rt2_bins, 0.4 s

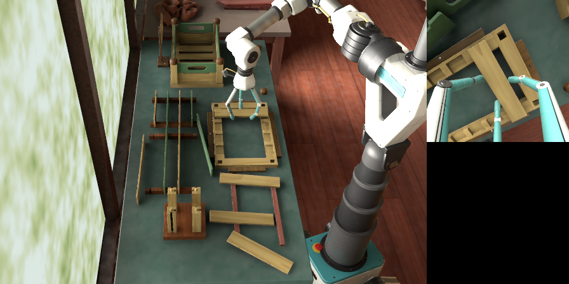R 285 -481 34, 0 0 -100, -98 -20 0, 66, tips 0 -42 200, 29 17 201, -37 20 199. Base. Camera 949 829 1328, -27 -65 -71, -93 36 2

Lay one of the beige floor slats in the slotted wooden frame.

0 129 129 125 125 130 130 162 128 128 128 128 128 128 128 128 128 128 128 128
